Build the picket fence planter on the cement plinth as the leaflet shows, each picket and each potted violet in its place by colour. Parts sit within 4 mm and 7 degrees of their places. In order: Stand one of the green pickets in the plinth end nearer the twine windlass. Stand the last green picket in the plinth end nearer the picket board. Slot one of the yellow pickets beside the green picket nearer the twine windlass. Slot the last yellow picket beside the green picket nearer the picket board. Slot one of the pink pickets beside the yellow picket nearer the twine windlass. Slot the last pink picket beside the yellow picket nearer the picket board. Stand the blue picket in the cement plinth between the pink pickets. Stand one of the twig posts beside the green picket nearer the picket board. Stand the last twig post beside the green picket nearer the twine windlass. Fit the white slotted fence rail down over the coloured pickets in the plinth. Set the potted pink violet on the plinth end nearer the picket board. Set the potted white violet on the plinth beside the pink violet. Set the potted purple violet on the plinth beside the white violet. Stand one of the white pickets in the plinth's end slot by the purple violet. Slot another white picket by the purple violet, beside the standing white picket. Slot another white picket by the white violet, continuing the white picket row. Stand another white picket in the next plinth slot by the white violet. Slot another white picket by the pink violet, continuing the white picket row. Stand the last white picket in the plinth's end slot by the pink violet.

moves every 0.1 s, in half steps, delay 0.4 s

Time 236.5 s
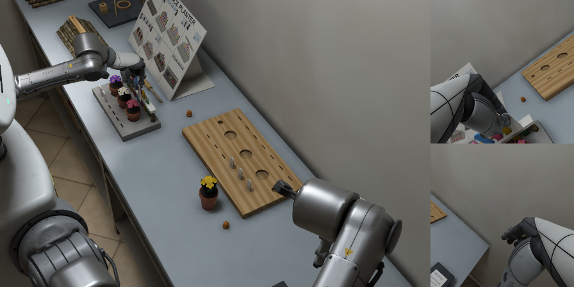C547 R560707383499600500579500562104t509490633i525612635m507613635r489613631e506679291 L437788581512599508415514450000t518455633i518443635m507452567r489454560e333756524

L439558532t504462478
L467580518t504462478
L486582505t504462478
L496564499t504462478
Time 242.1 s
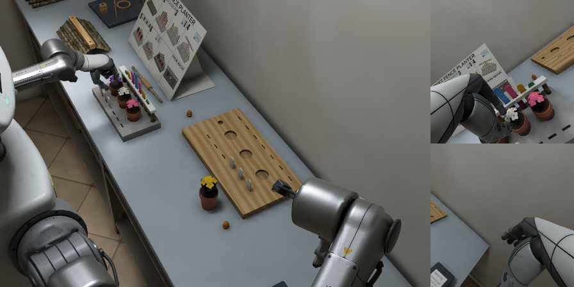C547 R560707383500600500579500562104t509490633i525612635m507613635r489613631e506679291 L416798592519597512417522449005t516465634i517434636m507454577r489457571e319754516

L590498443499500502500
L590498443
L592498444499502502500
L592500444499502502500
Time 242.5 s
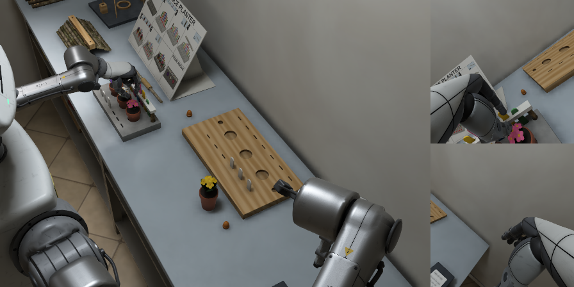C547 R560707383500600500579500562104t509490633i525612635m507613635r489613631e506679291 L436797580518598511416521449006t516465634i517434636m507453580r489457571e330763516

L590500443499502502500
L590498443499500502500
L589498444499500502500
L589498444499502502500
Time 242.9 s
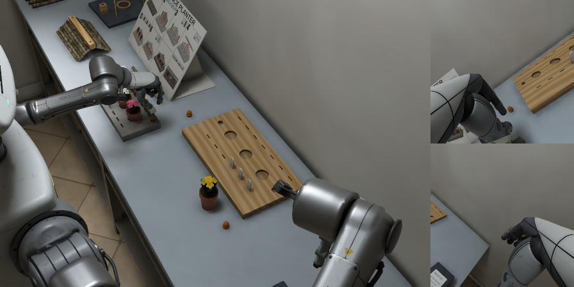C547 R560707383500600500579500562104t509490633i525612635m507613635r489613631e506679291 L456797567516598510416519450006t516465634i517434636m507453580r489457571e346771515

L589498444499502502500
L589498444
L587498443499500502500
L589498441
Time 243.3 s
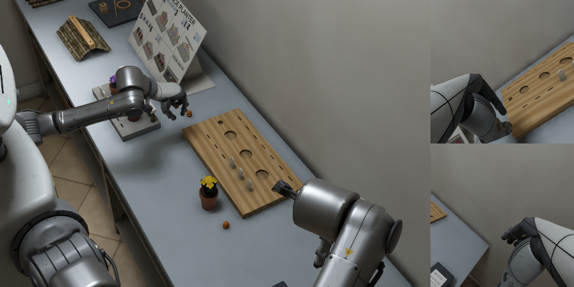C547 R560707383500600500579500562104t509490633i525612635m507613635r489613631e506679291 L476797555514599509415517450006t516465634i517434636m507453580r489457571e365776513

L589500444
L589504444500502500500
L577520450499502502500
L562544461
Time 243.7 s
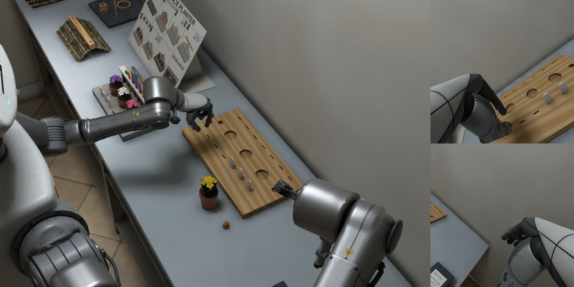C547 R560707383500600500579500562104t509490633i525612635m507613635r489613631e506679291 L496797543513599508415515450006t516465634i517434636m507453580r489457571e384778509

L538554476
L514548488
L498532499
L494514501
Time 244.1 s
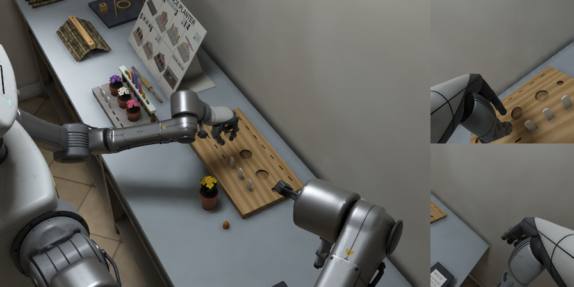C547 R560707383499600500579500562104t509490633i525612635m507613635r489613631e506679291 L515801531511599507414513450006t516465634i517434636m507453580r489457571e402777503

hold
hold
hold
hold
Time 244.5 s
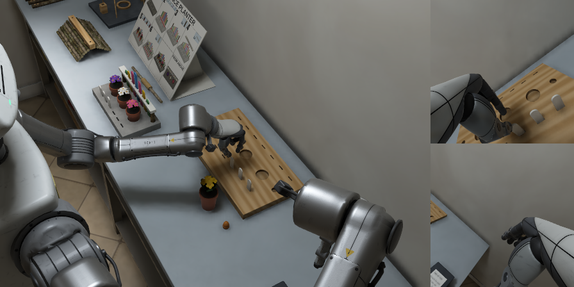C547 R560707383500600500579500562104t509490633i525612635m507613635r489613631e506679291 L519810529511599507414513451006t516465634i517434636m507453580r489457571e405778499

hold
L496498502
hold
L496498502
hold
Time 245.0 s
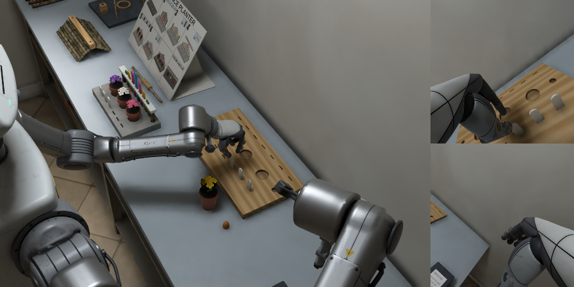C547 R560707383499600500579500562104t509490633i525612635m507613635r489613631e506679291 L519810529512599507414514451006t516465634i517434636m507453580r489457571e405779498

hold
L497518500
L496536502
L494538501
L496530499
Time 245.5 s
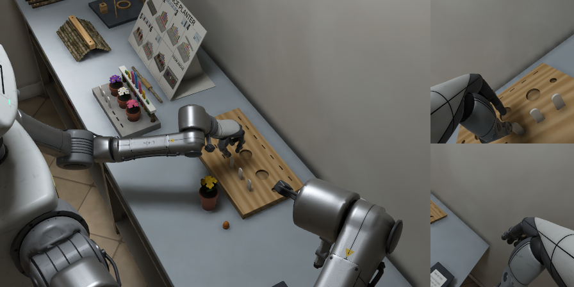C547 R560707383499600500579500562104t509490633i525612635m507613635r489613631e506679291 L518810529512599507414514451006t516465634i517434636m507453580r489457571e405779498

L497516498
L497504500
hold
hold
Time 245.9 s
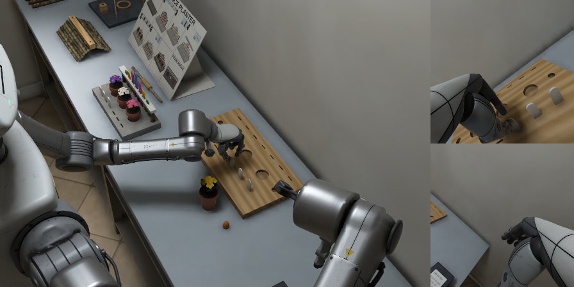C547 R560707383499600500579500562104t509490633i525612635m507613635r489613631e506679291 L518816529511599507414513451006t516465634i517434636m507453580r489457571e404780497

Lt500499500i500502500
Lt501496500i501506500
hold
Lt501496500i501506500
Lt500496500i500506500
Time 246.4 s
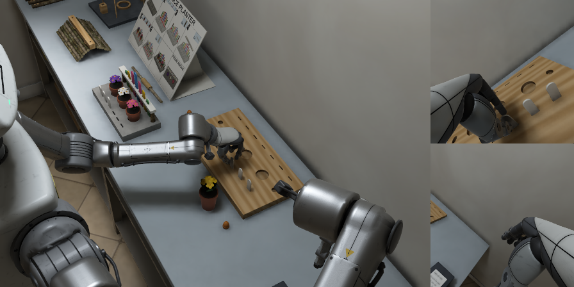C547 R560707383499600500579500562104t509490633i525612635m507613635r489613631e506679291 L518818529512599507414514451006t516465634i517434636m507453580r489457571e404780496

hold
L497496500t500496500i500504499
L497482500t501492497i502510496
L497466500t503476490i505526488m500500497r500499498
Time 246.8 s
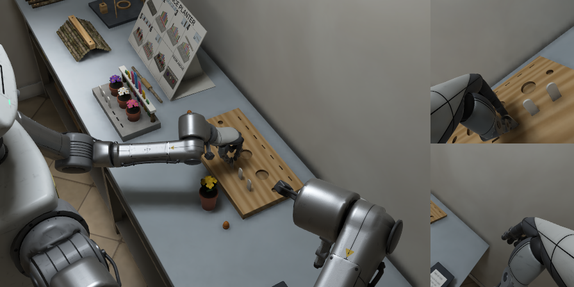C547 R560707383499600500579500562104t509490633i525612635m507613635r489613631e506679291 L518818529512599507414514451000t517461634i518441636m507453580r489457571e404780496

L496452499t505462479i509539476r500500497
L494442501t506459475i510542472m500500496r500500497
L485424506t506459475m500500497r500500497
L474408515t506460476m500500497r500500497e495480536
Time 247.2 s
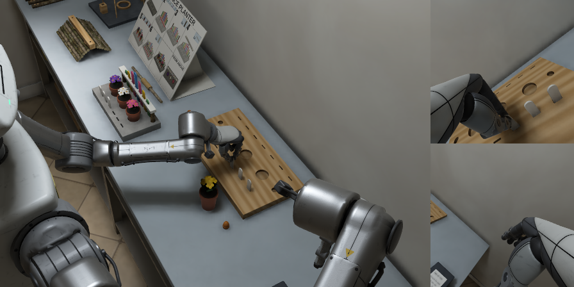C547 R560707383499600500579500562104t509490633i525612635m507613635r489613631e506679291 L518816529512599507414514451000t517459634i518444635m507453580r489457571e404780497

L451412529t505461477i510543472m500500497r500500497
L431428539t505461477m500500497r500499497
L414452548t505461477i510543471m500500497r500499497
L406472552t505462478m500500497r500499497
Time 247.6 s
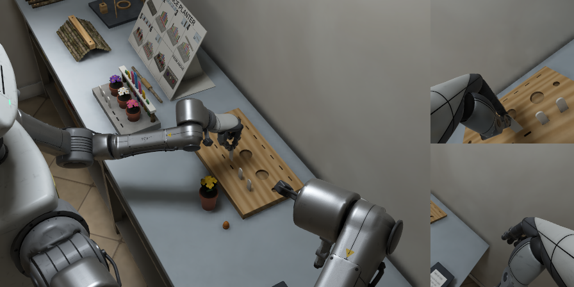C547 R560707383499600500579500562104t509490633i525612635m507613635r489613631e506679291 L516802530512599507414514451000t518456633i518444635m507453575r489456567e404778500

L401488553t505462478m500500497
L399496555t505461478m500499497r500499498
L401500556500498500500t505461477
L401500556t505461478r500499499
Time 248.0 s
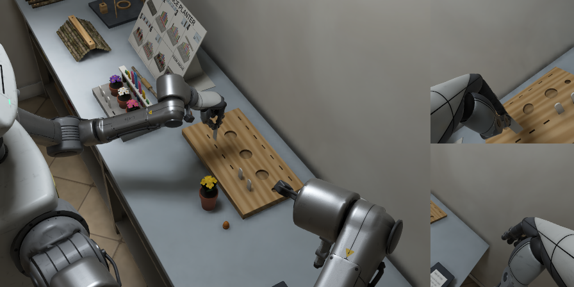C547 R560707383499600500579500562104t509490633i525612635m507613635r489613631e506679291 L501789539512599508414514451000t518456633i518444636m507453571r489455563e395776508

L399498555t505462478
L399498555t505462478
L401498556t505461478
L402500554t505461478
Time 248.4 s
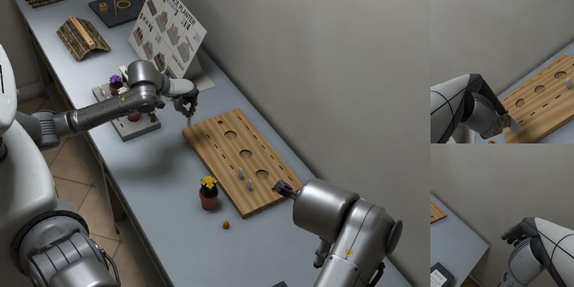C547 R560707383499600500579500562104t509490633i525612635m507613635r489613631e506679291 L481788550513599508415515450000t518456633i518444636m507452568r489454560e377776513

L402500554t505462478
L402498554t505461478
L402498554500498500500t505461478
L401498553t505461478
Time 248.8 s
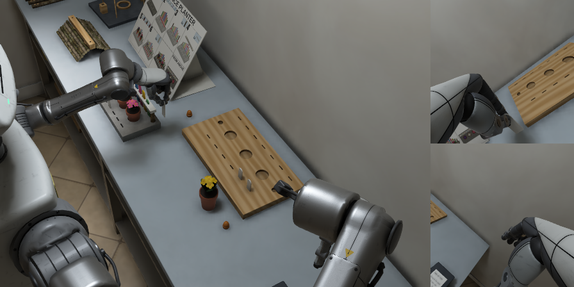C547 R560707383499600500579500562104t509490633i525612635m507613635r489613631e506679291 L460787562512599508415515450000t518456633i518444636m507452568r489454560e358774515

L402500551t505462478
L403504553t505462477
L410524550t505461477
L419546545t505462478
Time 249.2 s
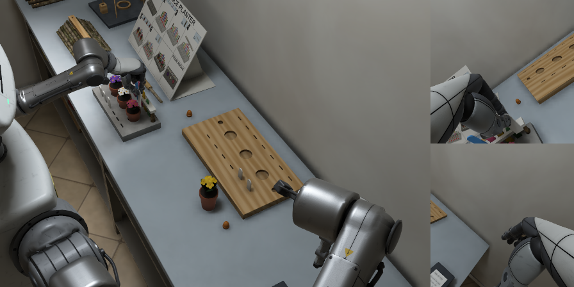C547 R560707383499600500579500562104t509490633i525612635m507613635r489613631e506679291 L439787574513599508415515449000t518456633i518444636m507452568r489454560e340768516

L443570530t505462478
L469582514t504462478
L486572505t504462478
L496552499t504462478
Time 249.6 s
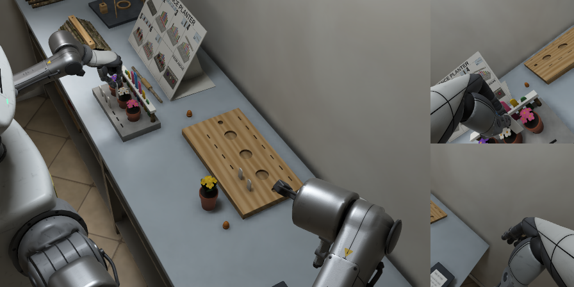C547 R560707383499600500579500562104t509490633i525612635m507613635r489613631e506679291 L419791585513599508415515449000t518456633i518444636m507452568r489454560e326761515

L500526497t504462478
Lt504462478
L498498499t504462478
Lt504462478
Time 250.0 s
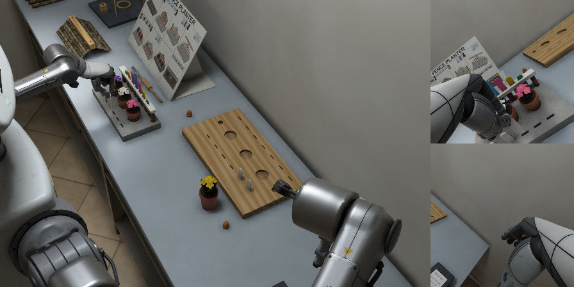C547 R560707383500600500579500562104t509490633i525612635m507613635r489613631e506679291 L413807589512599507415514449000t518456633i518444636m507452568r489454560e323763511

Lt504462478
Lt504462478
Lt504462478i510544470
L500498497t504462478
Lt504462478
Lt504462478
Lt504462478
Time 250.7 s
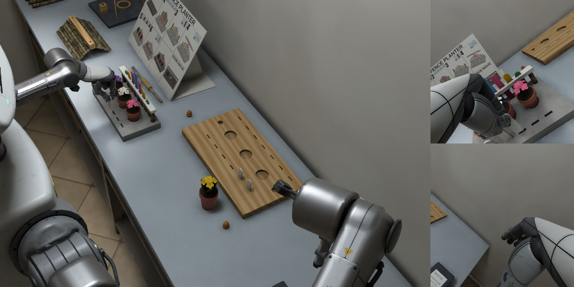C547 R560707383500600500579500562104t509490633i525612635m507613635r489613631e506679291 L413809589512599508415514449000t518456633i518444636m507452568r489454560e324764510

Lt504462478
L498502499502500497500t504462478
L498506499503500492500t504462478
L496510499503500492500t504462478
L497510500504500491500t504462478
L497510500504498491500t504462478
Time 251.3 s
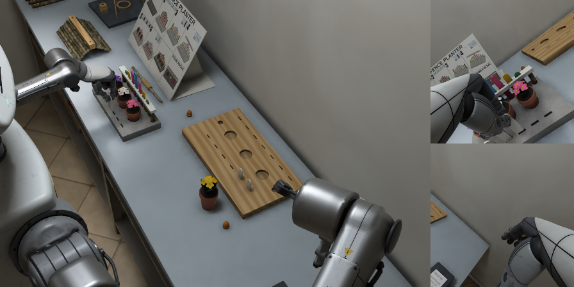C547 R560707383500600500579500562104t509490633i525612635m507613635r489613631e506679291 L413809588512599508415514449000t518456633i518444636m507452568r489454560e324764510

L496510499506498492500t504462478
L497510498t504462478
L498510499t504462478
L500508500t504462478
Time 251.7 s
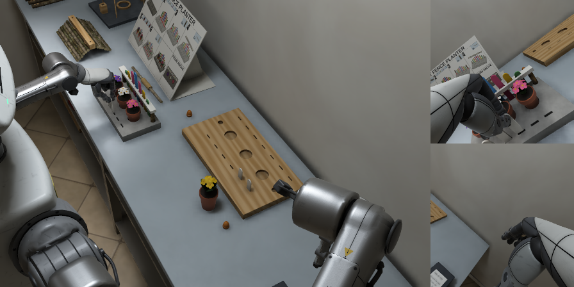C547 R560707383500600500579500562104t509490633i525612635m507613635r489613631e506679291 L413811589518598510416520450000t518456633i518444636m507452568r489454560e323766508

L500508500t504462478
L498508499t504462478
L498508499t504462478
L498510499t504462478
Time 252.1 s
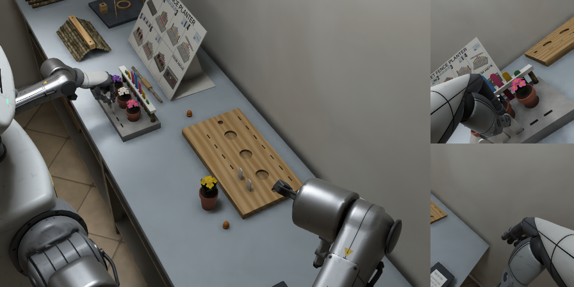C547 R560707383500600500579500562104t509490633i525612635m507613635r489613631e506679291 L413813589521597513417525450000t518456633i518444636m507452568r489454560e323768505

L498510499t504462478
L498508499t504462478
L498508499t504462478
Lt504462478
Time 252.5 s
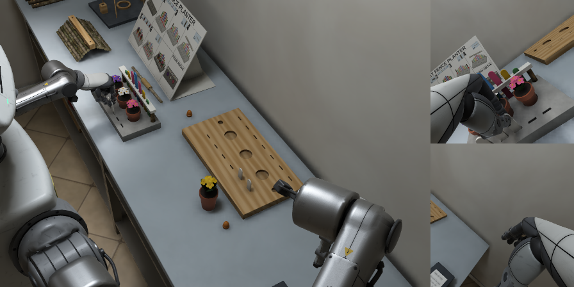C547 R560707383500600500579500562104t509490633i525612635m507613635r489613631e506679291 L413815589521597513417525450000t518456633i518444636m507452568r489454560e324768505

Lt504462478
Lt504462478
Lt504462478
Lt502472487i507533482
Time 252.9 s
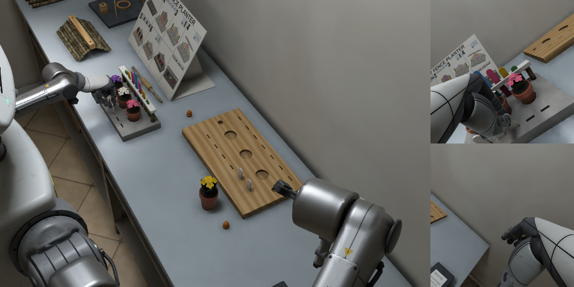C547 R560707383500600500579500562104t509490633i525612635m507613635r489613631e506679291 L413818589521597513417525450000t518456633i518444636m507452568r489454560e325769505

L498500499t501491497i502510496
Lt500500499i500499500
Lt500500499
Li499500500
Lt500501500i500500499
